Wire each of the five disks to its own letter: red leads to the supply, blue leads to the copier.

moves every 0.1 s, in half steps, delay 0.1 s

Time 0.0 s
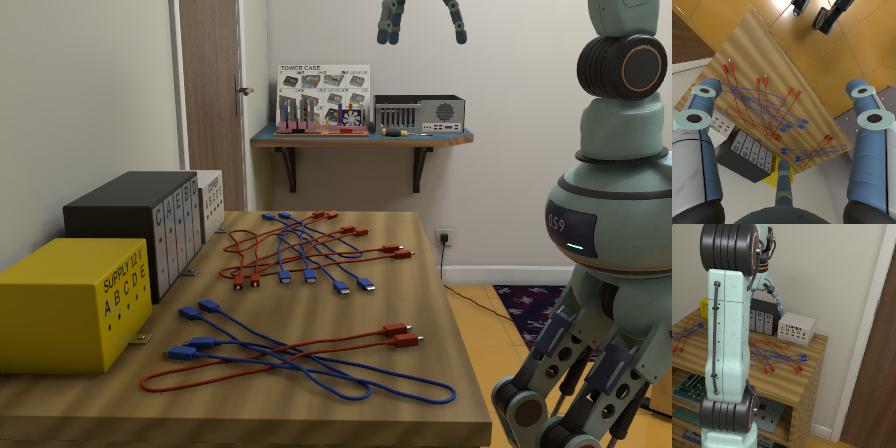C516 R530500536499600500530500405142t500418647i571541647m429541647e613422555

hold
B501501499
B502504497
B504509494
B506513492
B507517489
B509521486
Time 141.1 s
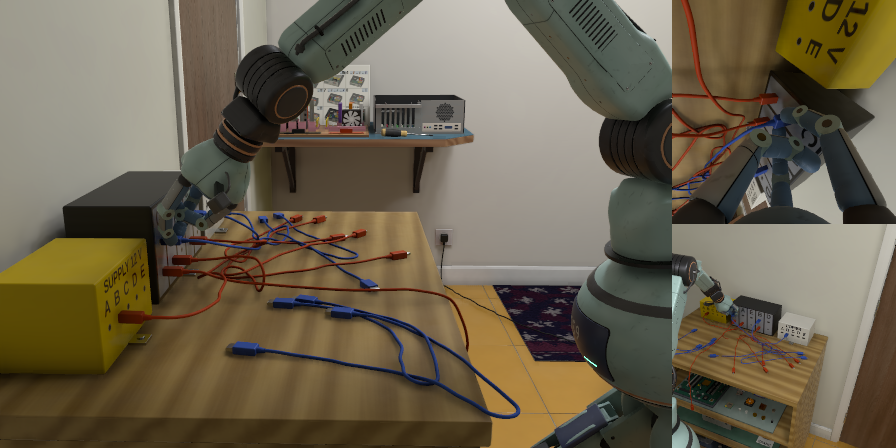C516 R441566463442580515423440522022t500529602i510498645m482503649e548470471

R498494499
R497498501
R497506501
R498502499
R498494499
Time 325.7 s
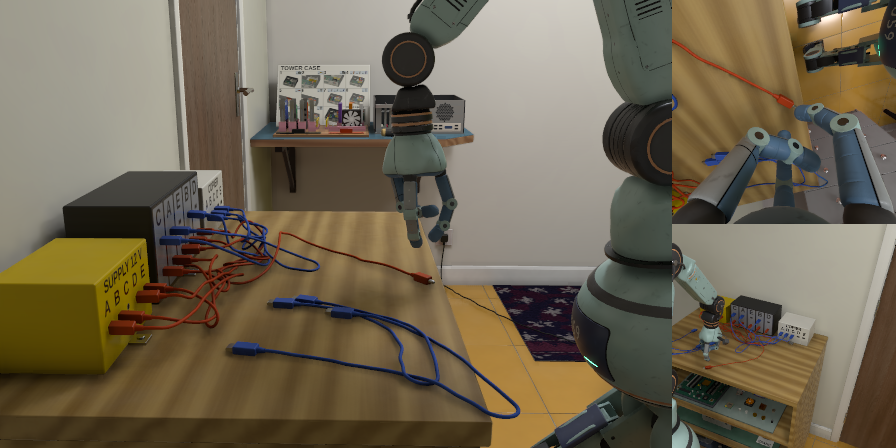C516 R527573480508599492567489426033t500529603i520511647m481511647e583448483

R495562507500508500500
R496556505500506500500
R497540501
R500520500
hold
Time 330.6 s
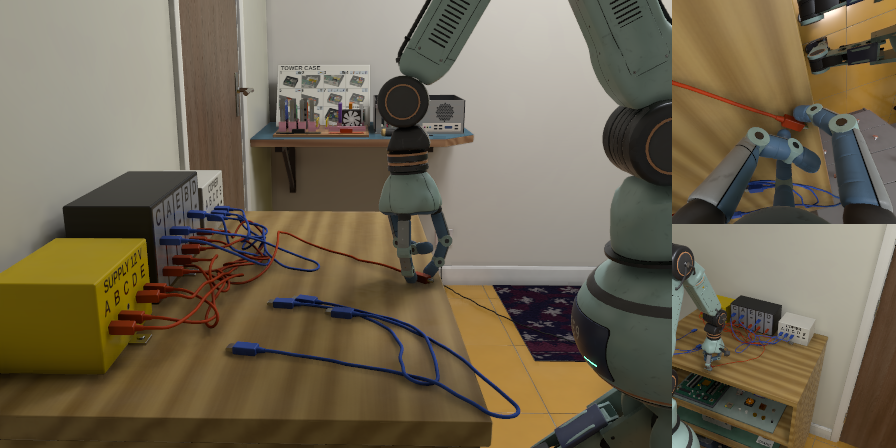C516 R526586481507599492563489423031t500529602i519510647m482510646e571453484

hold
R499500502
hold
hold
Ri492495500m508495501
Ri485492494m514492495
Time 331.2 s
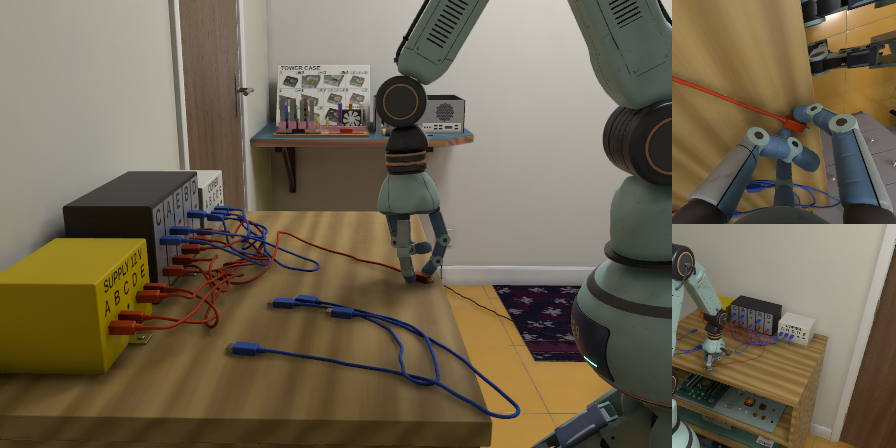C516 R525586482508599492566489425031t500528603i519510647m482510646e571454484

Ri484491493m515491493
Ri483491490m517491490
Ri482494489m518494489
Ri482497490m519497490
Rm518499490
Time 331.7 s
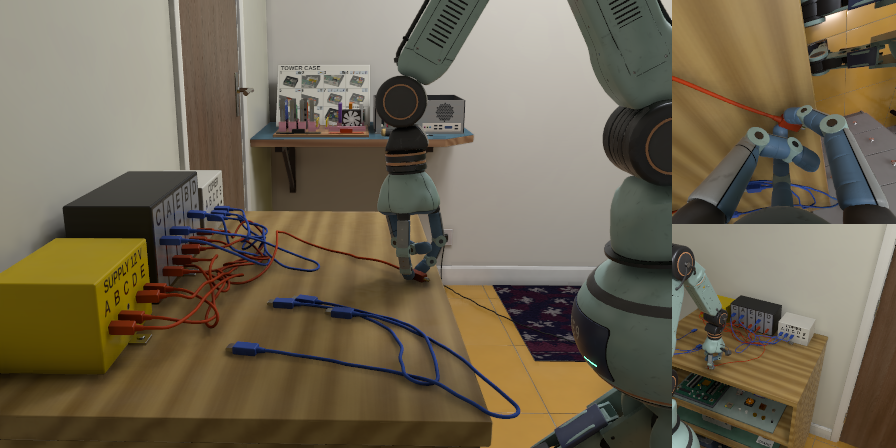C516 R525586482508599492566489425018t500528603i512501644m488501644e571454484

hold
hold
R494484500
R483466500500502500500
R469460497498512499500
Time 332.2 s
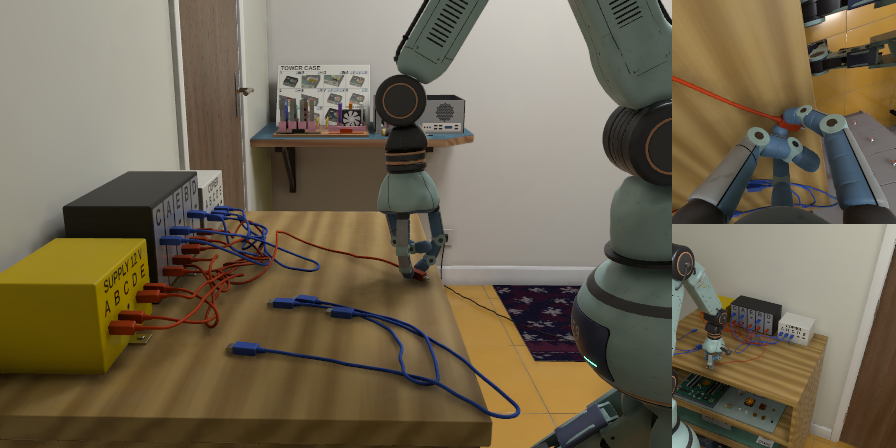C516 R525585482508599492565489425018t500528603i511501644m488501644e572453484

R455462494498524499500
R438472489498544499500
R425480484496562499500
R420486480496568499500
R416488479496568500500
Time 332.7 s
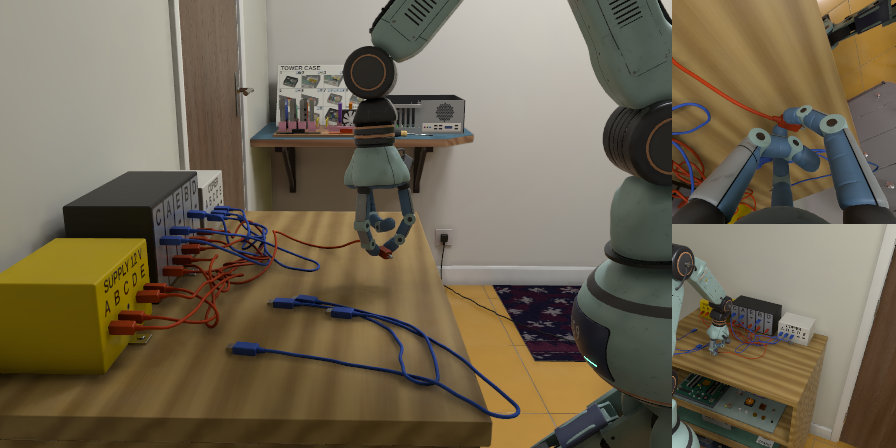C516 R511576479505599488538487408018t500528603i511501644m488501644e570454484

R414488478496570500500
R416490479496570500500
R416488472497572501500
R420488463497570501500
R429488445497570501500
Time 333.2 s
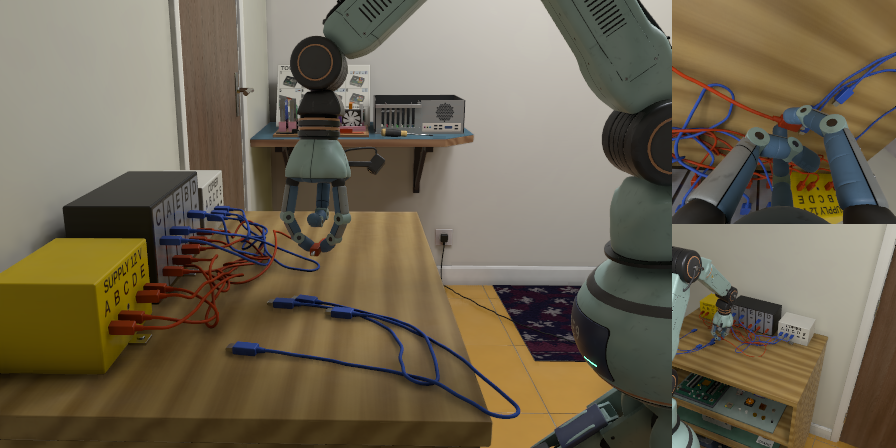C516 R487572472496599484473484405018t500528603i511501644m488501644e560460483

R433486429499570502500
R434484419500570500500
R434486415500572500500
R434490415499572502500
R433494417499570502500
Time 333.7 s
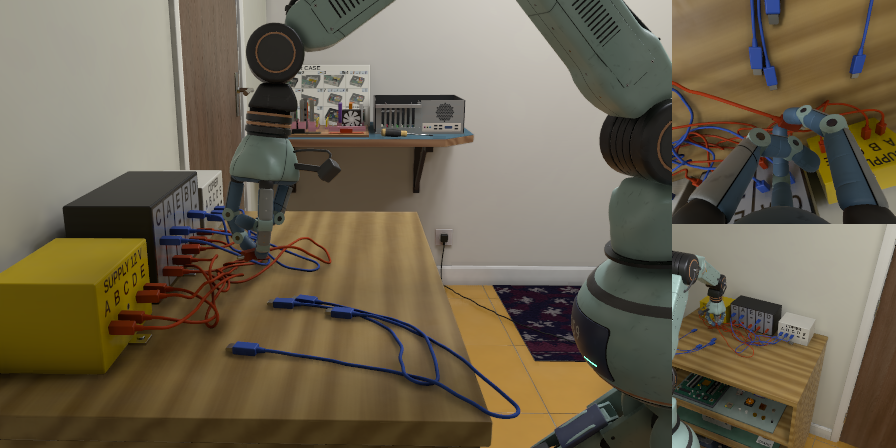C516 R468568453488599490421484441018t500528603i511501644m488501644e551467474

R433502419502566501500
R433510419502564501500
R440522432502552501500
R450530451501538503500
R463536473499522502500
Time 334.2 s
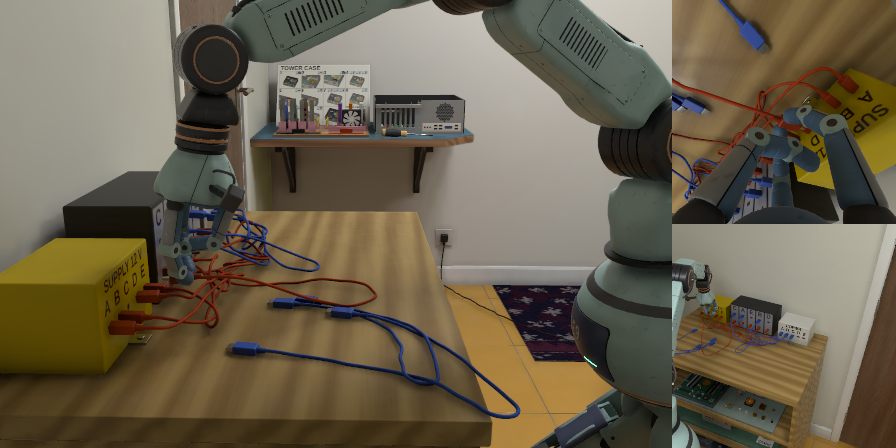C516 R450570432485599500401485495018t500528603i511501644m488501644e538484460

R476532491
R487520499
R496506500
hold
hold
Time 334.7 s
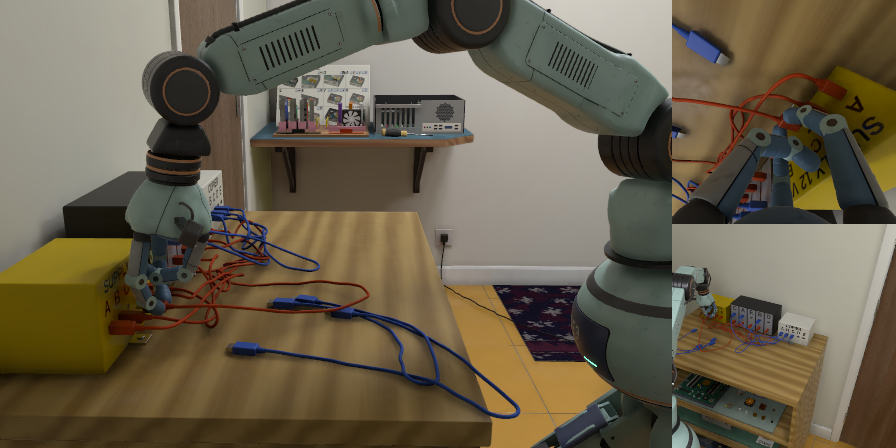C516 R444576428484599501401484505018t500528603i511501644m488501644e533494457

R497502503499496508500t500500499
R494502504499494513500
R493500502500496511500
R492500499t500500501
R493500502500500500500
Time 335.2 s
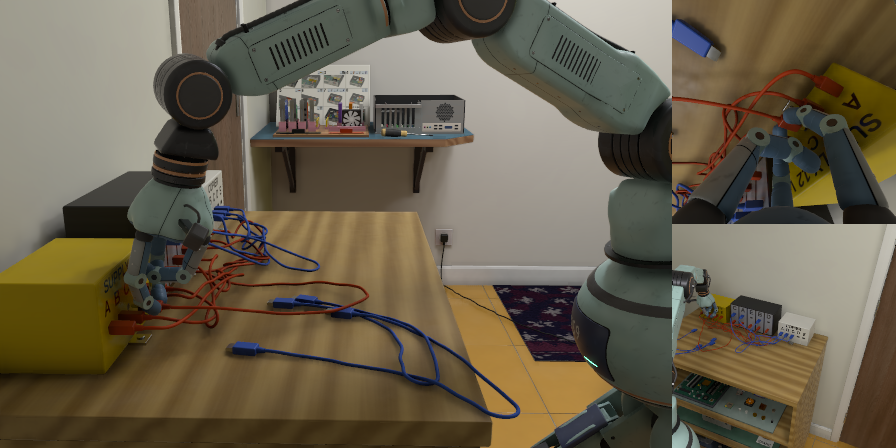C516 R443576429477597501403477502018t500528602i511501644m488501644e535491458

R493500502t500500499
R493500502501500503500
R494502500500500506500
R494502500501500509500
R491500501500500511500
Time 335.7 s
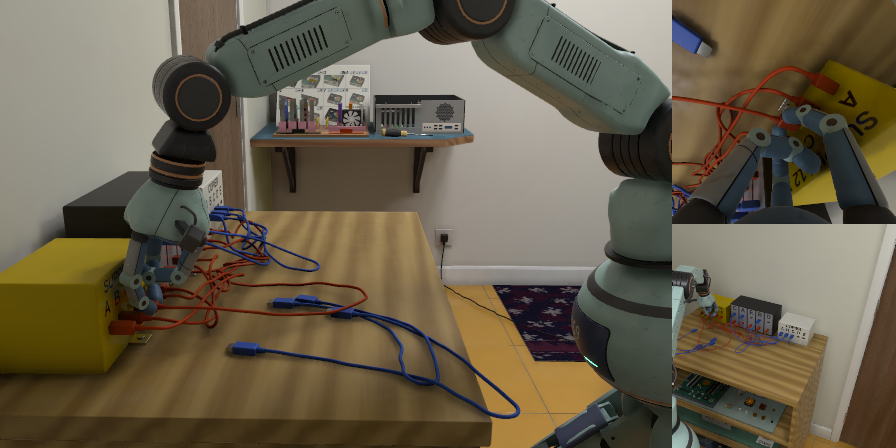C516 R441577429474597501403474502018t500528601i511500643m488500643e534491458

hold
hold
hold
hold
R494502500501500509500
R492502499501500513500
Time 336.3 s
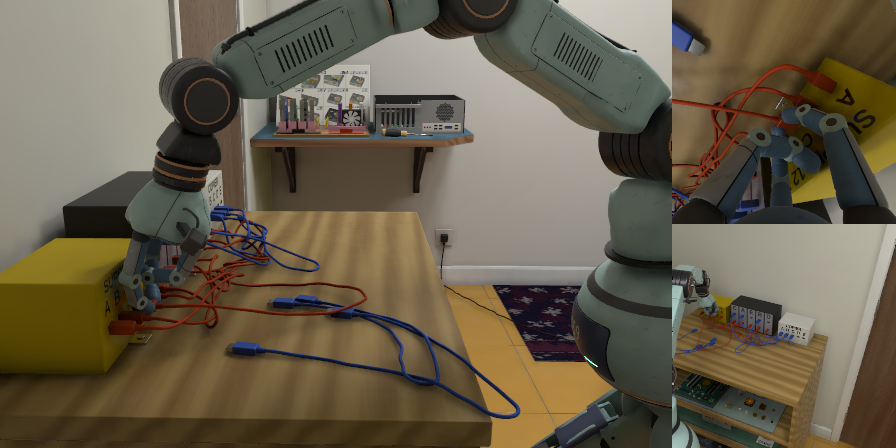C516 R440577429470595501405470502018t500528601i511499643m488499643e535490458

hold
R494502500
R494502500499500502500
hold
hold
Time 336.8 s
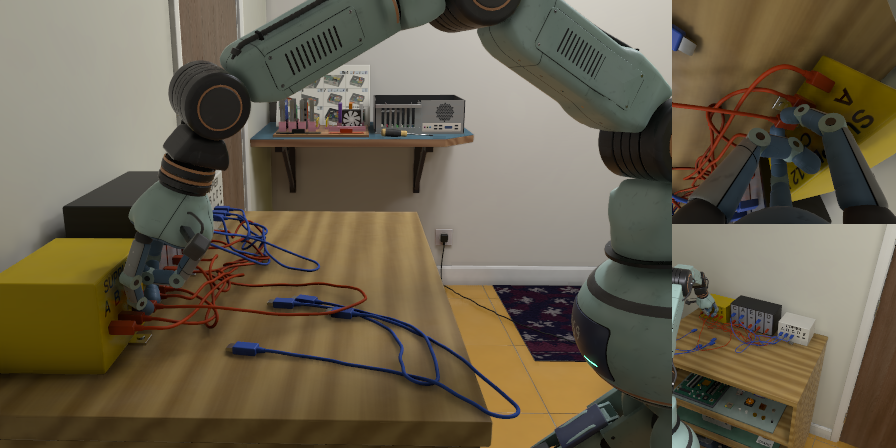C516 R440577429465594501406465502018t500528601i511498642m488498642e537488458

R491502501500500506500
R489502500499500513500
hold
R492502499
hold
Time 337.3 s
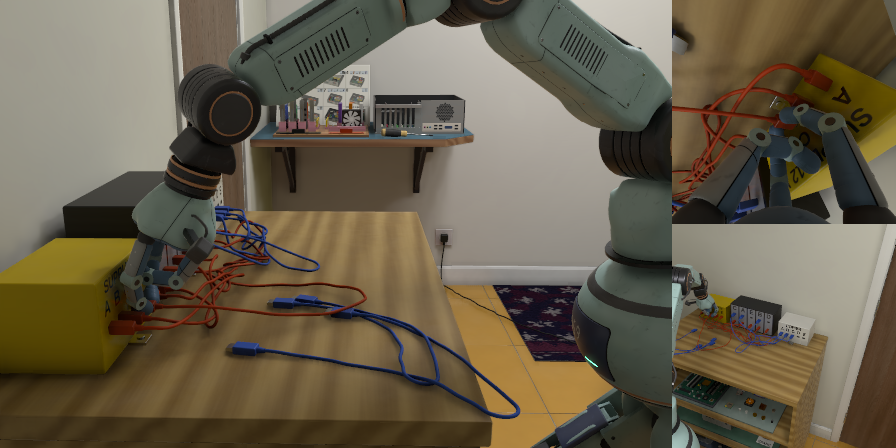C516 R439577429461592501408461502019t500528601i511497642m488496642e538486458

hold
R489502500501500509500
R487502499501500513500
R490502498501500509500
R490502498
hold
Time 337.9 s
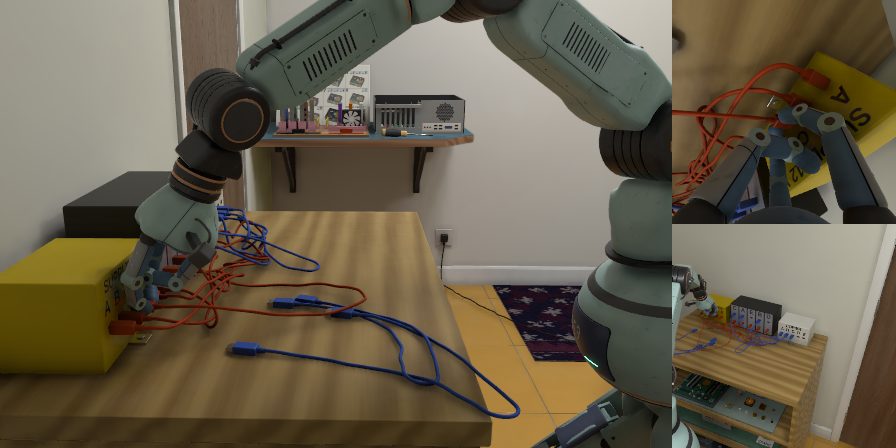C516 R439577429456590502410456502019t500528601i510495641m488495641e539484458

R490502498499500502500
hold
hold
R487502501502500507500
R485502501501500513500
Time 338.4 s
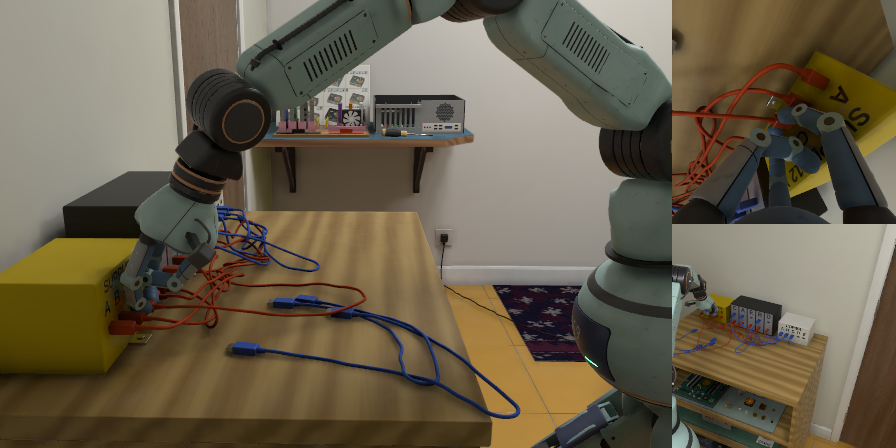C516 R439577429455589501411455502019t500528601i510495641m487495641e539484458

hold
hold
R490502498499500502500
hold
hold
R489502500500500504500
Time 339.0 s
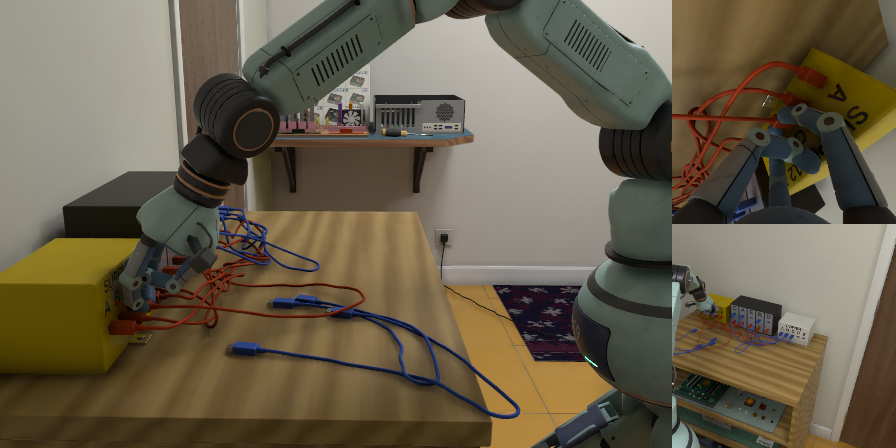C516 R438577429450587502413450502020t500528601i510495641m487495641e539483458

R489502500499500508500
R489502500500500506500
Rt500500499
R496502499
R504504500
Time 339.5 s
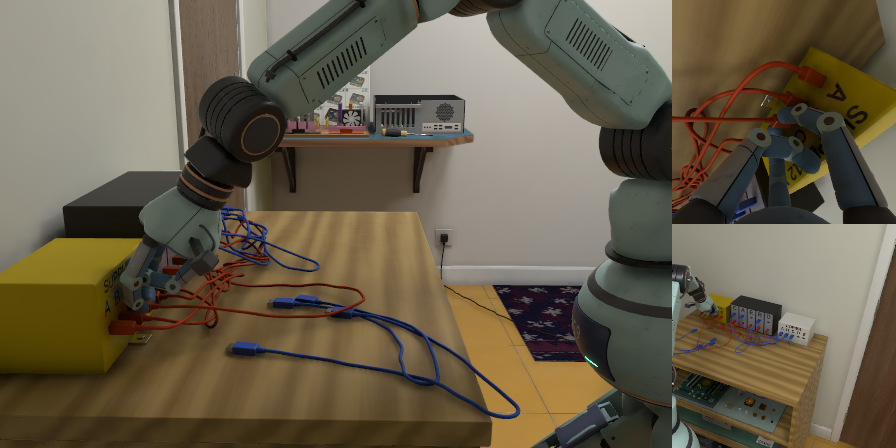C516 R438577429448585502415448502020t500528601i510495641m488494641e540483458

R509504499
R511504500t500500501i483502493
R508502501i483499491m518500491
R504502501
hold
